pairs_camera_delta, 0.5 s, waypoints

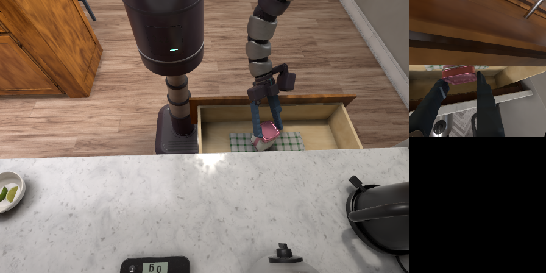R 290 -38 796, 37 88 29, 88 -43 19, 81. Camera 1518, 1 -47 -88

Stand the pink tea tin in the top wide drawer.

position x=-2 y=+2 z=+4 rotation rx=+0.1 ry=-0.3 rz=+0.0 grip=-10
